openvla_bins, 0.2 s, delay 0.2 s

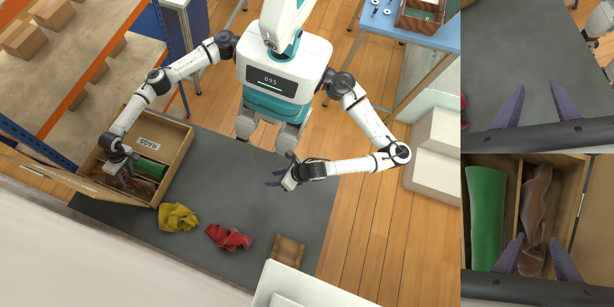R -443 111 1168, -7 59 81, -38 73 -57, 50. L 173 104 1139, -44 18 88, 58 -69 44, 50. Base. Camera 1983, -2 -41 -91

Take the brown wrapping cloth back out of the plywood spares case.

133 117 117 121 126 129 198 128 128 128 128 128 128 99 128 128 128
